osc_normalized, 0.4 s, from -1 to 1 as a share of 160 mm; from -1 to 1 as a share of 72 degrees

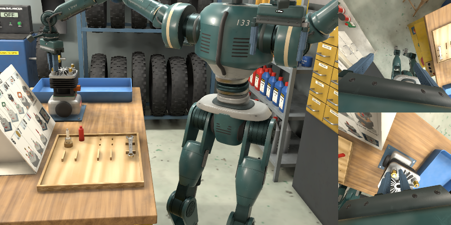R 232 -728 229, 0 0 -100, -19 -98 0, 22. L 346 233 440, 0 0 -100, 0 -100 0, 110. Base. Camera 1278 452 617, -81 -46 -36, -51 86 3

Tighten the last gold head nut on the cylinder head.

[0.001, 0.005, 0.001, 0.006, 0.000, 0.592, 0.60, 0.000, 0.000, 0.000, 0.000, 0.000, 0.000, -1.00, 0.000, 0.000, 0.000]
